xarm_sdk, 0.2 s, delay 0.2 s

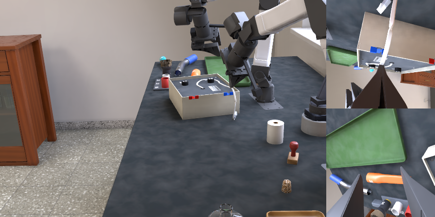R 194 -471 173, -26 -47 -84, 22 82 -53, 60. L 226 -156 113, 12 -71 -69, 99 16 2, 0. Camera 537 1012 478, -7 -94 -34, -99 9 -5
right.set_servo_cartesian([193.8, -470.9, 173.2, -147.8, -6.3, 160.7])
right.set_gripper_position(676)
left.set_servo_cartesian([226.2, -156.2, 112.9, 178.6, 46.0, 98.0])
left.set_gripper_position(0)

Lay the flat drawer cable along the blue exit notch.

right.set_servo_cartesian([193.7, -470.8, 173.0, -147.8, -6.3, 160.7])
left.set_servo_cartesian([225.1, -134.0, 114.7, 178.2, 45.7, 96.9])
